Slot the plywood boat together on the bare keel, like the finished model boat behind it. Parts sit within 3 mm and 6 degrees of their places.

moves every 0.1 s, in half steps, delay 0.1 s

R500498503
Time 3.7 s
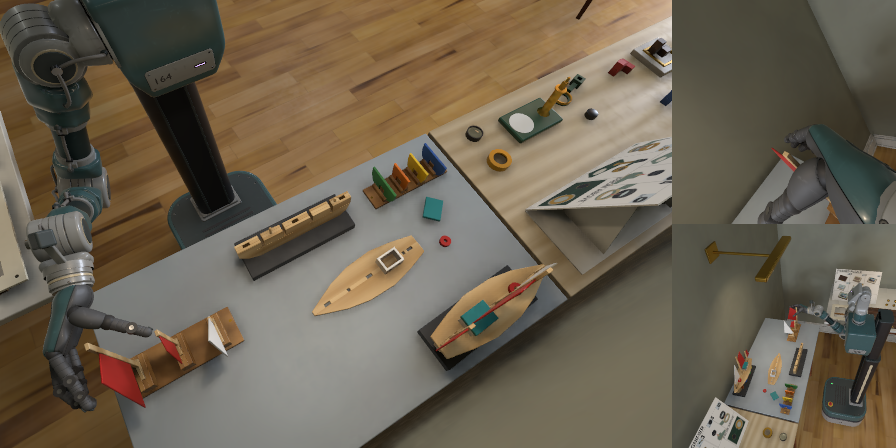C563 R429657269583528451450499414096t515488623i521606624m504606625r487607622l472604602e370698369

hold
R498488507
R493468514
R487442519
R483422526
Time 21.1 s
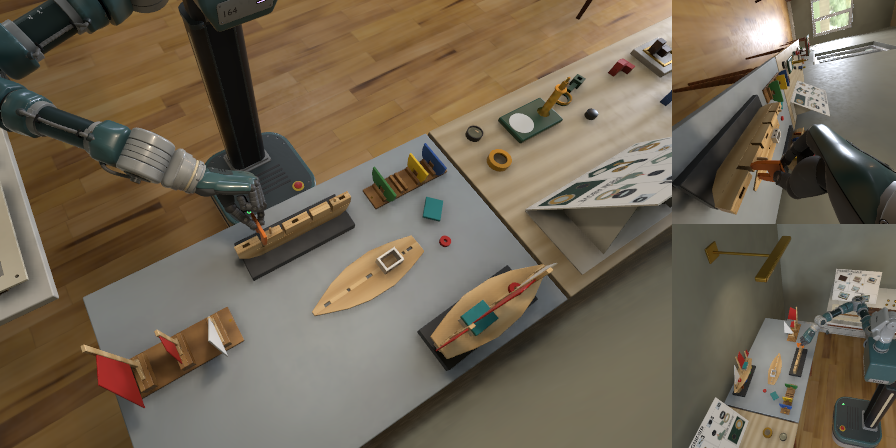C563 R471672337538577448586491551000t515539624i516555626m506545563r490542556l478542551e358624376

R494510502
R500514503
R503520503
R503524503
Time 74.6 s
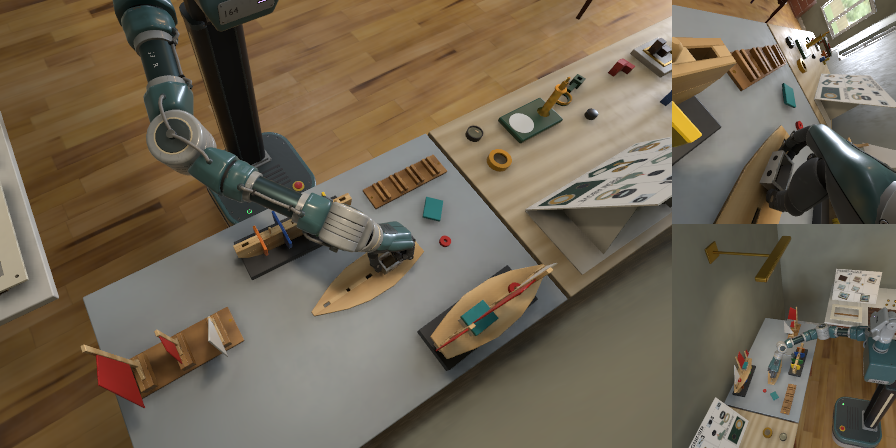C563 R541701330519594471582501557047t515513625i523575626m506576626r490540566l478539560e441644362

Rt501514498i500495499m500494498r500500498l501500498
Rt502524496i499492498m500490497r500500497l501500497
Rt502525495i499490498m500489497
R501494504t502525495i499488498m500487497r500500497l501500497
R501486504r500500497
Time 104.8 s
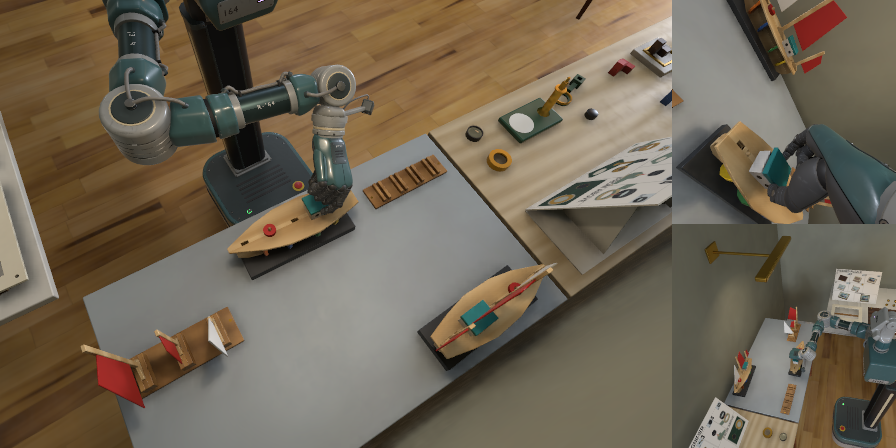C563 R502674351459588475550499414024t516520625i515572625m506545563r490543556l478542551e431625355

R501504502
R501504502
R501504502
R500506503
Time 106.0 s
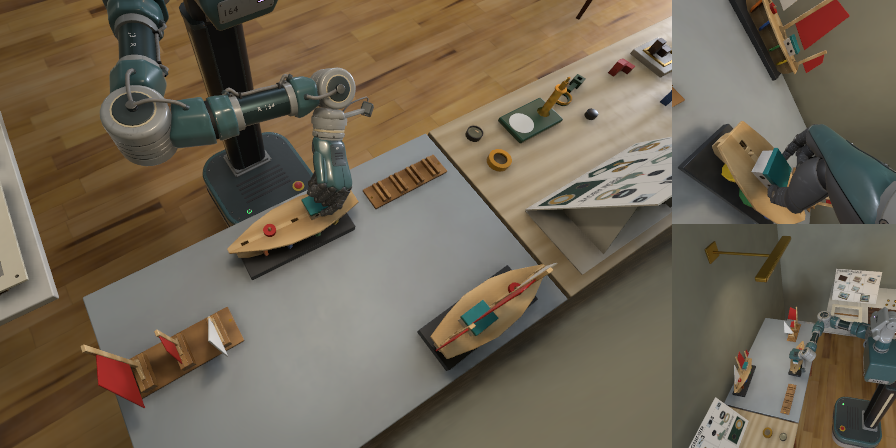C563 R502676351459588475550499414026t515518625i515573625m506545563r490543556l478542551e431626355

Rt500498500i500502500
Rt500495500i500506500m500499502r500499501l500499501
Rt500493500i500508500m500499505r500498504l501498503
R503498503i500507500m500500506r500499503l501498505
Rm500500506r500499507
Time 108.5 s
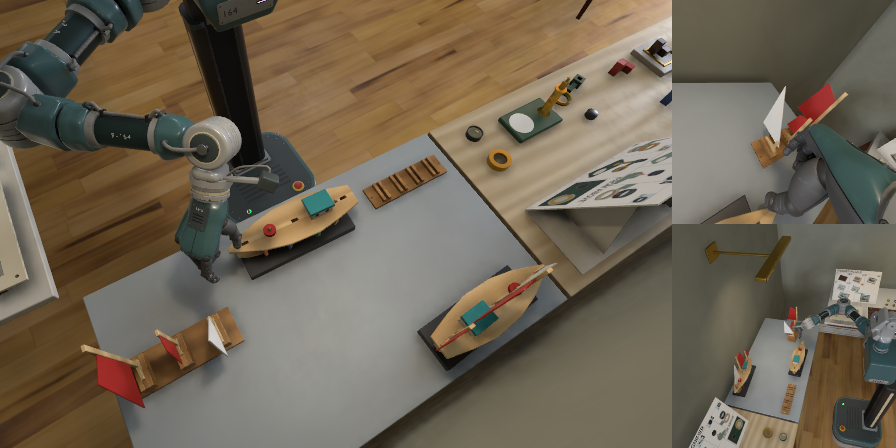C563 R458669314515598490455498411038t515510625i515582625m506544574r490540566l478539559e383622360

R419528444480548475500
R423528446477548477500
R425530449476548479500
R435532453474544480500
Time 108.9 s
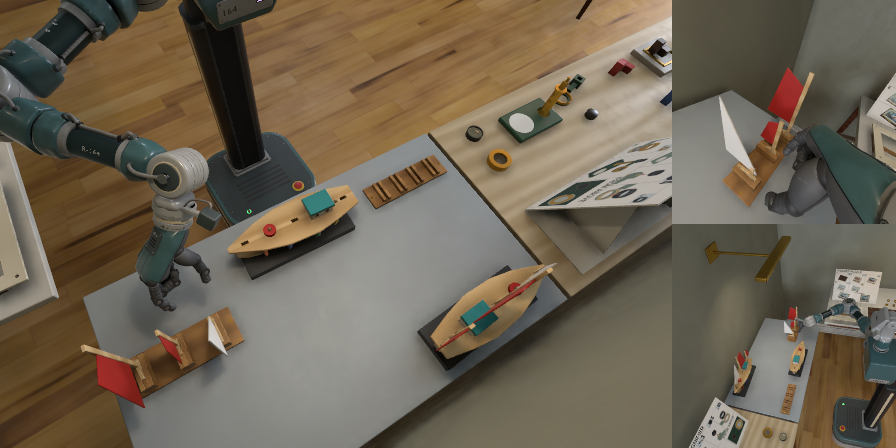C563 R442675301526592470428498431038t515510625i515582625m506544574r490540566l478539559e373626365

R444530461475542484500
R461524473479534489500
R477516486484526490500
R489506494490516495500
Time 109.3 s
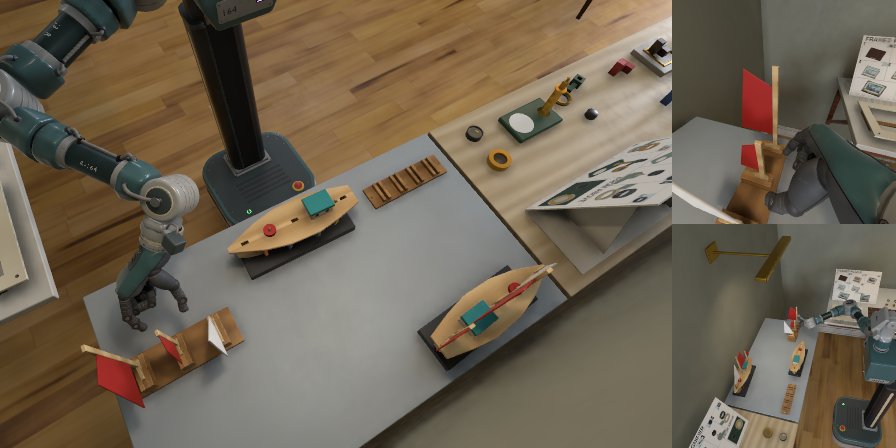C563 R432680292525583450412498453038t515510625i515582625m506544574r490540566l478539559e371629367

hold
R500498503
hold
hold
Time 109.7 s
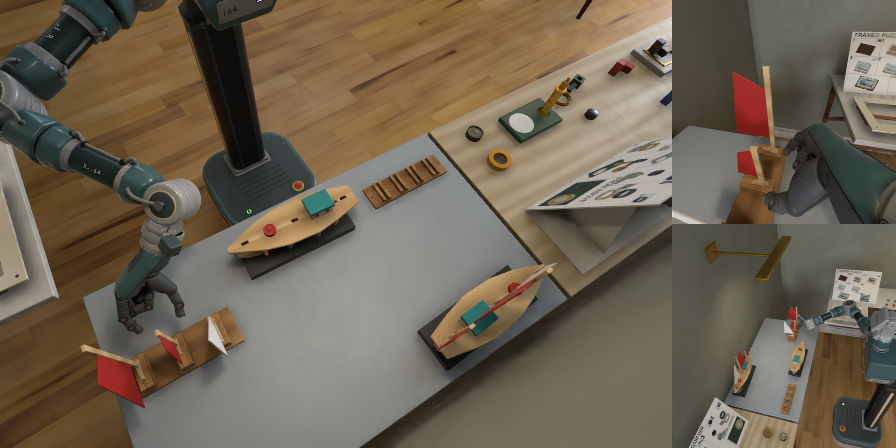C563 R431681292523581446410498457038t515510625i515582625m506544574r490540566l478539559e371630367

hold
R508504493t500501499i501497500e506496495
R511508485499498498500t500507499i501491500
R513510481t500511500i500488500
R510510484t500512500i500488500
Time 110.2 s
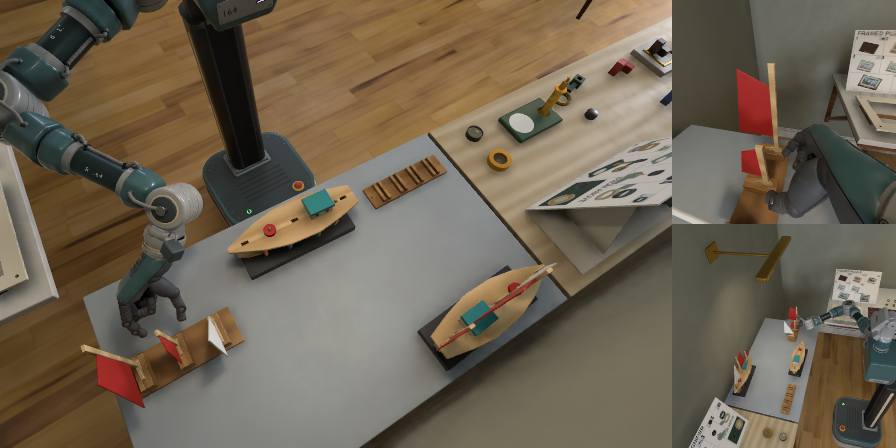C563 R432683289524581446410498456029t515515624i515575625m506544574r490540566l478539559e373630366

R511510485t500510500i500496500
R511508488t500504500i500496500
R511508488t500502500
R508506488t500503500
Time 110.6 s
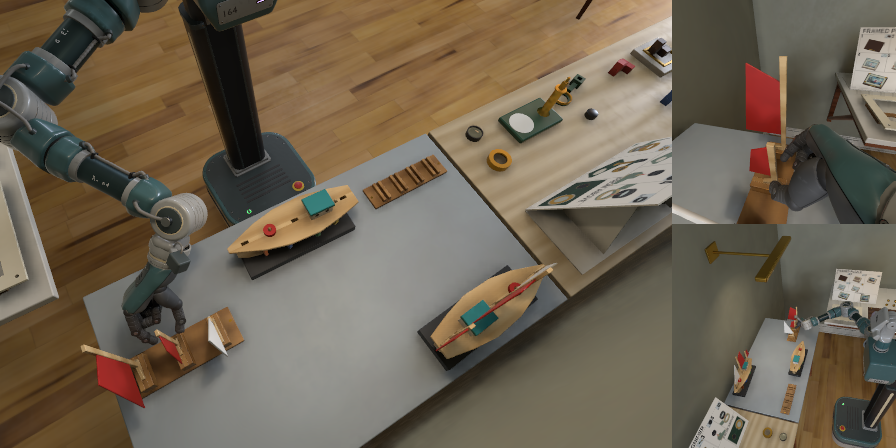C563 R434685286524581446410498456017t515524624i515569625m506544574r490540566l478539559e376632364

R506504492i500497499
Rt500501500i500499500
Rt500502500i500497500
Rt500506499i500494499m500500498r500500498l501500499
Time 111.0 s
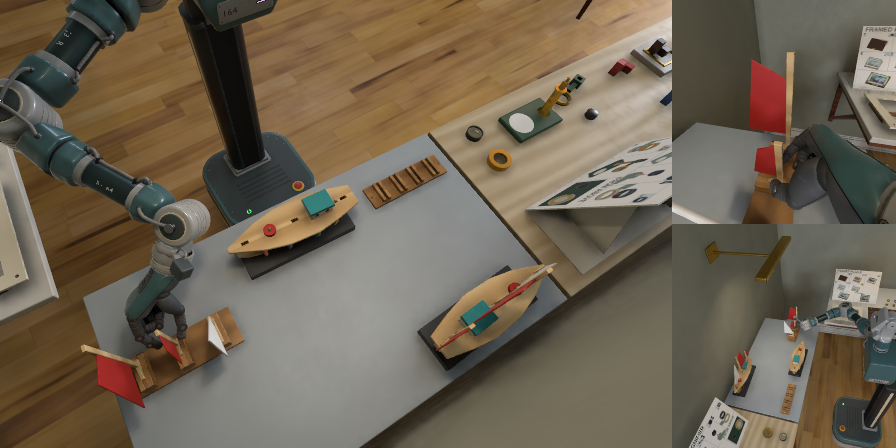C563 R435686284524581446410498456014t515526624i515567625m506544574r490540566l478539559e377632364

Rt500502500i500499500m499500500r499500500l501500501
Rt500504500i500497500m500500501
Rt500503501i500498501m500500501r500500501l500500501
hold
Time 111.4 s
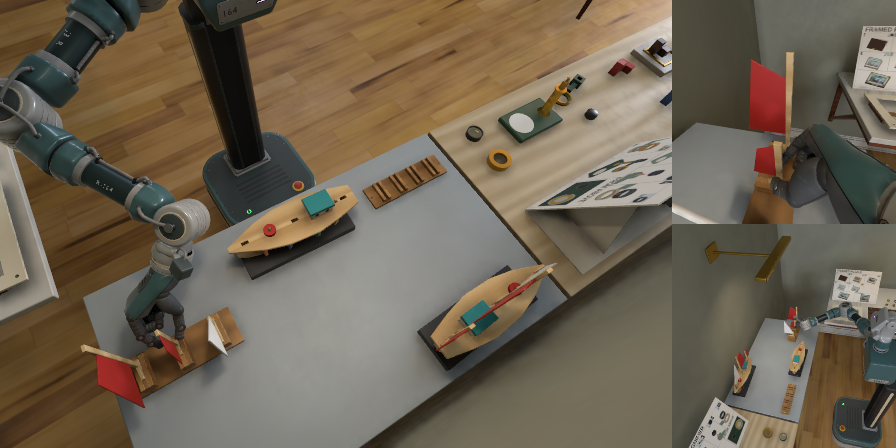C563 R435686284524581446410498456009t516530624i516564625m506544574r490540566l479539560e377632364

Rt499504500i500496500
Rt499506500i500495500
Ri500495500
Rt500505500i501495500
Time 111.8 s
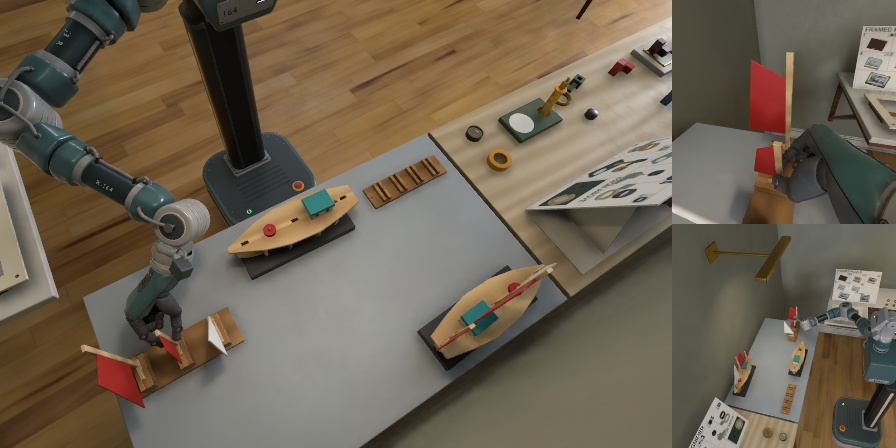C563 R435686284524581446410498456001t515535625i516559626m506544574r490540566l479539560e377632364

Rt500505500i500494500
Rt500506500i501494500
Rt501504498i501496498
Rt501508496i502491496m500500497r500500498l500500498
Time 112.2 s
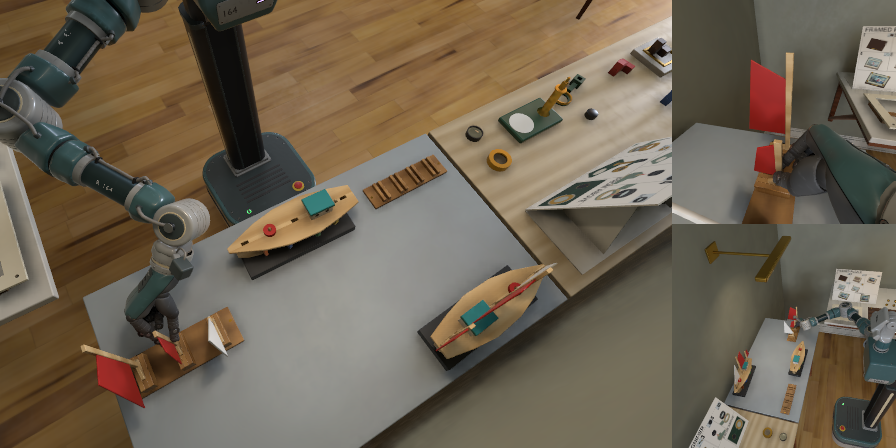C563 R435685284524581446410498456000t515538626i516556627m506544574r490540566l479539560e377632364

Rt501512495i502488495r500500497
R500496503m500500497l501500497
R500492503m500500497r500500497
R500486503m500500497r500500497l501501497
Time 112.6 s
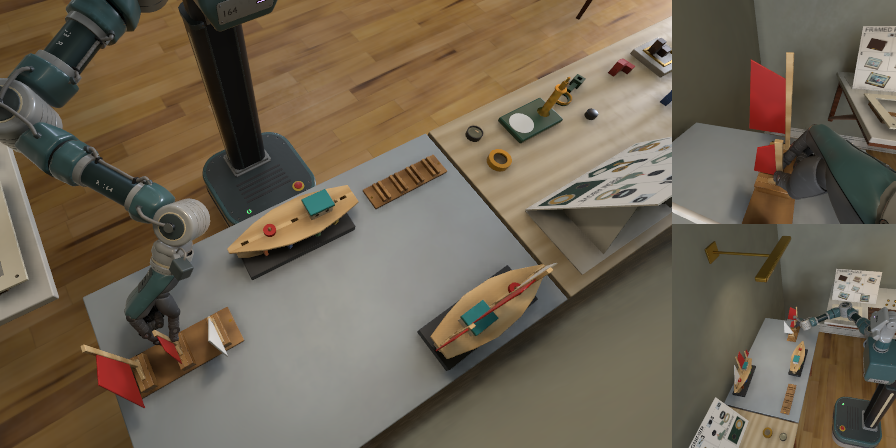C563 R435685284524581446410498456000t515539624i516555626m506544571r490540563l479539557e377632364

R500478503m500500497
R503472503m500500497r500500497l500500498
R503470503m500500497r500500497l500500498
R499472508500498500500
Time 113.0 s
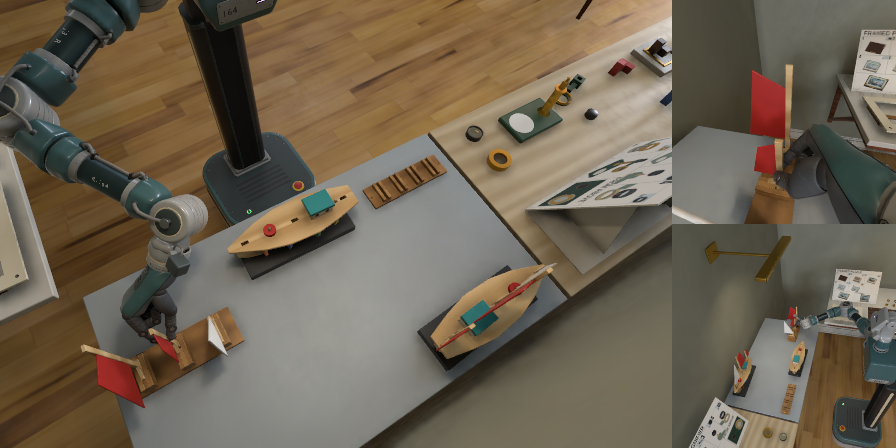C563 R435681284524581446410498456000t515539624i516555626m506544567r490540560l479540554e377631364

R496472517500492500500t502511496m500500497r500501497l500501498
R501466531500484500500
R511454549500476500500
R529444563498470501500m500501498r499501499l500501499
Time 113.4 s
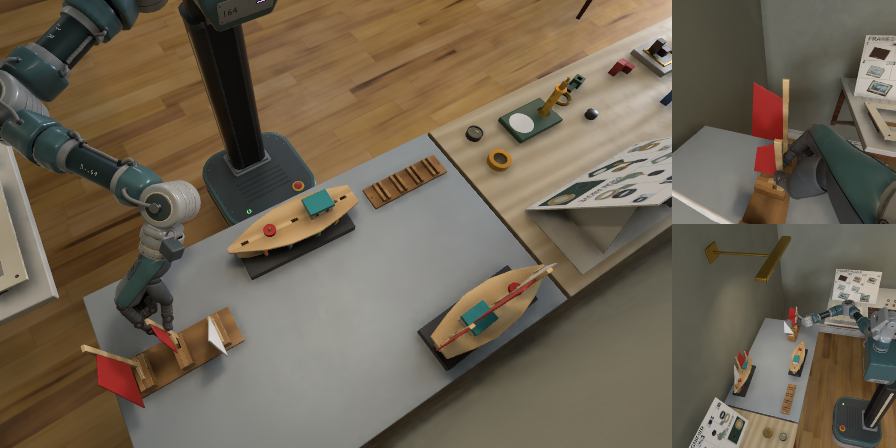C563 R436674290529581449415498448000t515539624i516555626m506544564r490541557l479541552e371628367

R545438569498466501500e468476518
R559440570500464500500e484474509
R569442570500462500500i502488495r500502499
R574448568500462500500
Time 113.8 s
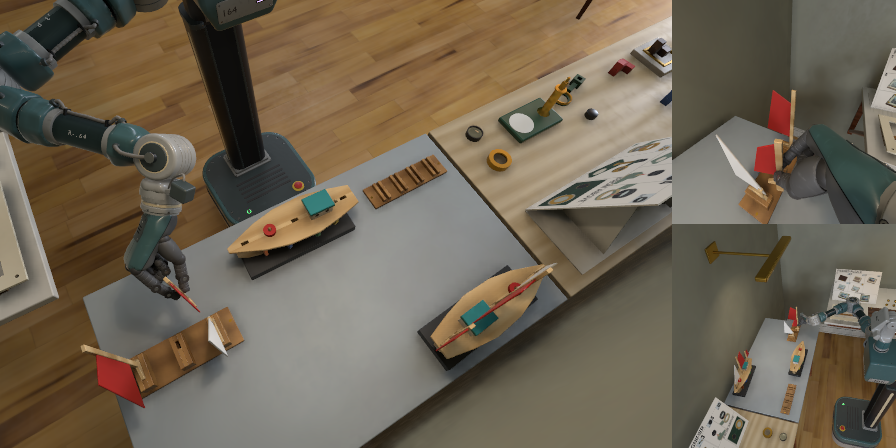C563 R445663302539581456428498431000t515539624i516555626m506545563r490542556l478542551e367624369

R576454569500464500500
R578458567500464500500
R582462566500464500500
R585466566500462500500
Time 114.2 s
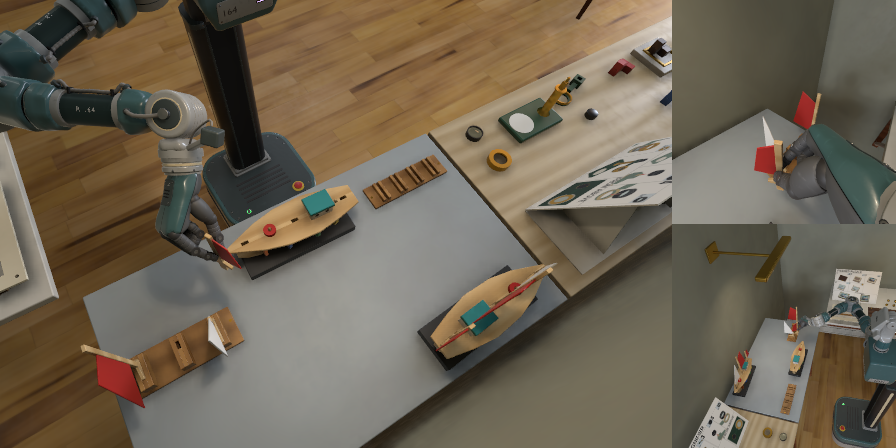C563 R461654316549581467447497415000t515539624i516555625m506545563r490543556l478542551e369623368

R586470568502462499500e534492481
R586474568502462499500e531492481
R588478567500462500500e540494478
R589484565500462500500e547500477
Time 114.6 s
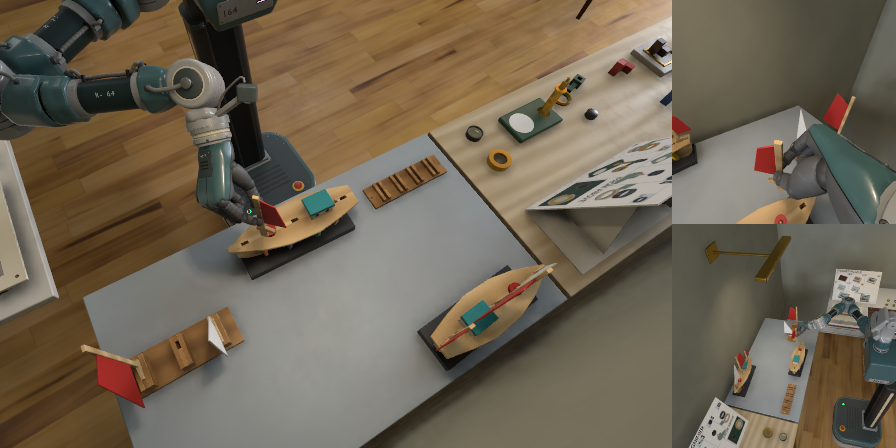C563 R478649330556581482471498404000t515539624i516555625m506545563r490543556l478542551e375622363

R591490567500460500500e542502479
R588496567500460500500e544504480
R585502566499458498500e546506483
R582512563499460498500e542510484
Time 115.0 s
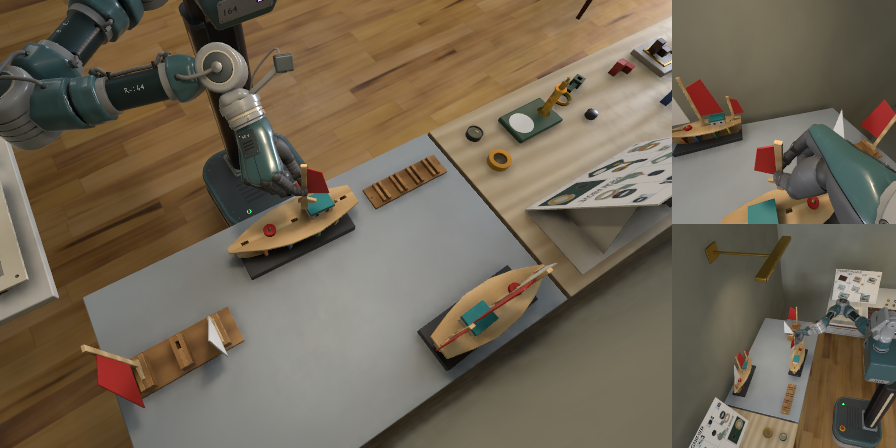C563 R498648345558581500502498400000t515539624i516555625m506545563r490543556l478542551e388622358

R577522560502460499500
R565534552502460499500
R550548541500462500500
R532550528499470498500
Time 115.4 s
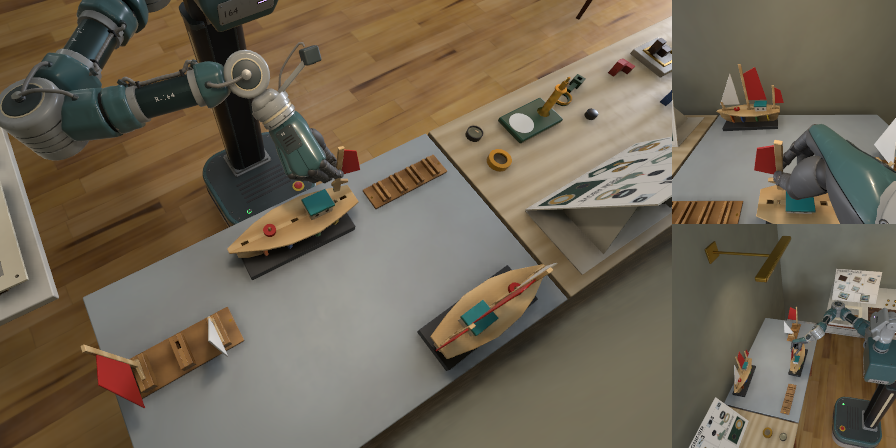C563 R510653355557581514527498404000t515539624i516555625m506545563r490543556l478542551e395624356

R519546515499476498500
R507538508500484500500
R501532502
R500522503
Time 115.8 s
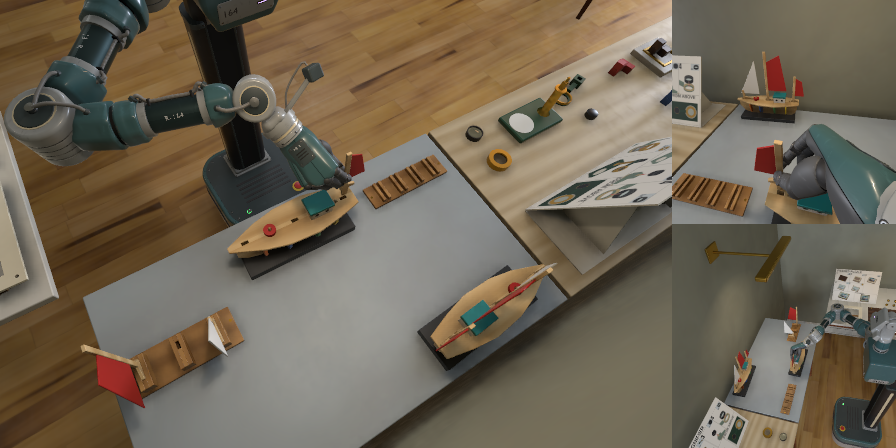C563 R514663358554581523541498409000t515539624i516555625m506545563r490543556l478542551e395630357

hold
hold
hold
R500502503
R500506503502502499500
